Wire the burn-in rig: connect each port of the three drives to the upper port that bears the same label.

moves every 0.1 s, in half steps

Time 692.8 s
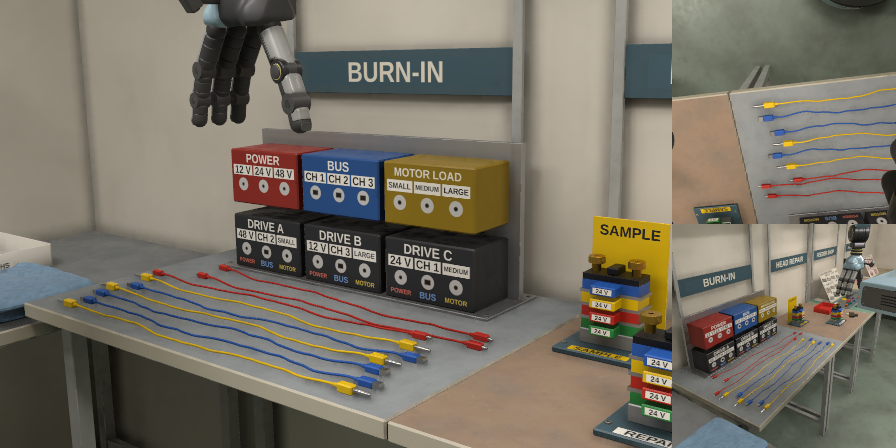C512 R475524524500600500437500577152t500408676i530590678m500590678r470590678e416354522

hold
Ri500503499r500503499
Ri500513494r500513494
Ri500520490r500520490
Ri500528483r500528483
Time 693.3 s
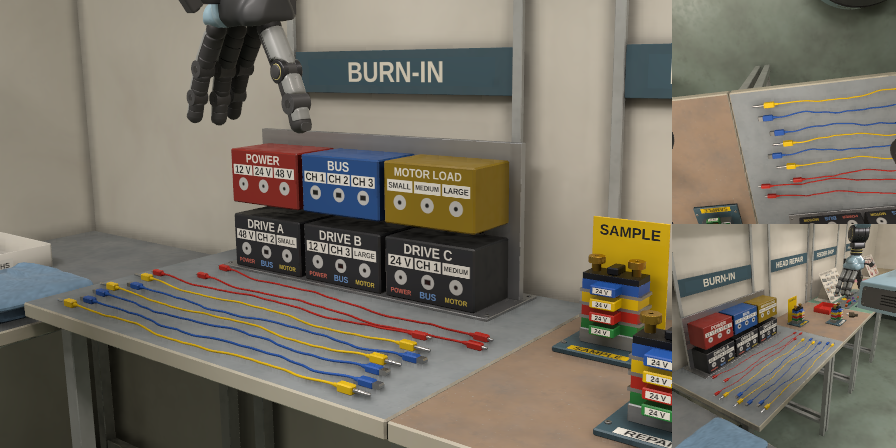C512 R475524524500600500437500577152t500408676i530601673m500590678r470601673e416354522

Ri500522485r500522485
Ri500512491r500512491
Ri500506495r500506495
Ri500503497r500503497
hold
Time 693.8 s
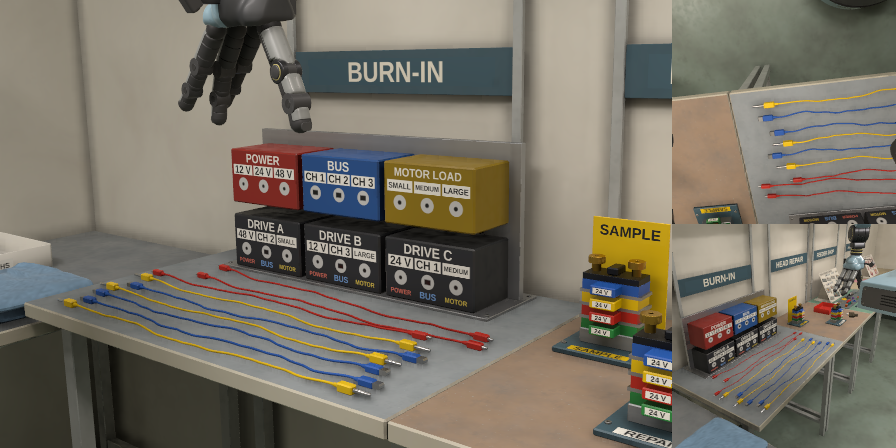C512 R475524524500600500437500577152t500407676i530623659m500590678r470623659e416354522

R496502513500496500500t500504500m500497500
R492508529502492498500t500507500m500493500
R485514555504484497500t500510500m500490500
R480522575504480497500t500510500m500490500
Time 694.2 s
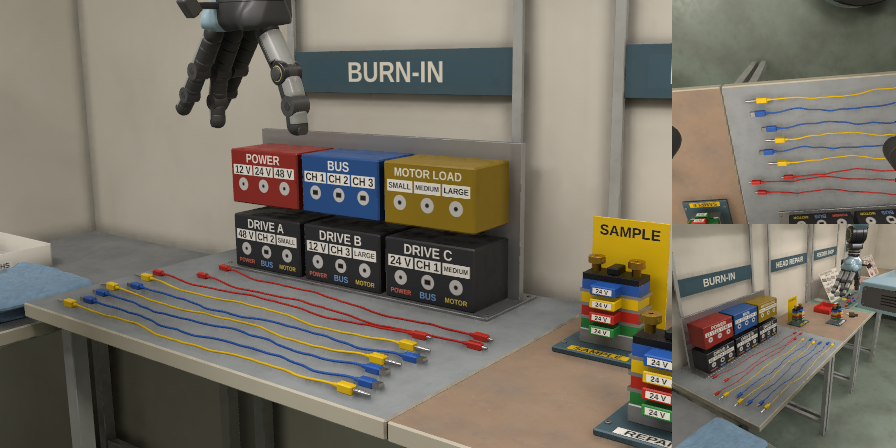C512 R473525530501600501432499574145t500414676i530621660m500583679r470621660e417354524

R476526590504474497500t500510499m500490499
R474530601506472497500t500508499m500490499
R470530605508470497500t500507500m500490500
R470530605508470497500t500506500m500490500
